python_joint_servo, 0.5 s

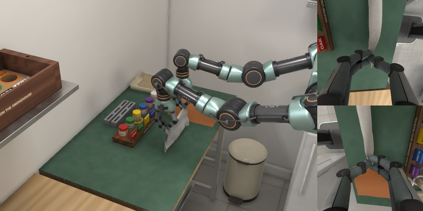R joints 60 -13 41 -2 -107 12, 643 -91 151, -11 6 -99, 99 0 -11, 0, tips 0 -5 142, 12 6 145, -12 5 144. L joints 58 -13 44 -3 -108 11, 642 99 150, -10 -5 -99, -99 0 10, 0, tips 0 4 142, 12 -6 145, -12 -7 144. Torso joints 753. Base. Camera 136 1326 1106, 34 -77 -54, -91 -42 2
right.servo_j([1.044, -0.232, 0.718, -0.041, -1.867, 0.204])
right.gripper.move(0.000)
right.move_thumb(0.000, -0.005, 0.142)
right.move_index(0.012, 0.006, 0.145)
right.move_middle(-0.012, 0.005, 0.144)
left.servo_j([1.020, -0.224, 0.765, -0.048, -1.881, 0.186])
left.gripper.move(0.000)
left.move_thumb(0.000, 0.004, 0.142)
left.move_index(0.012, -0.006, 0.145)
left.move_middle(-0.012, -0.007, 0.144)
torso.move(0.753)
base.move(0.000, 0.000, 0.000)

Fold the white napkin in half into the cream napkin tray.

right.servo_j([1.039, -0.233, 0.723, -0.042, -1.866, 0.204])
right.move_thumb(0.000, 0.011, 0.133)
right.move_index(0.012, -0.008, 0.138)
right.move_middle(-0.012, -0.005, 0.139)
left.servo_j([1.014, -0.225, 0.770, -0.049, -1.879, 0.185])
left.move_thumb(0.000, -0.009, 0.134)
left.move_index(0.012, 0.007, 0.138)
left.move_middle(-0.012, 0.006, 0.138)
torso.move(0.778)
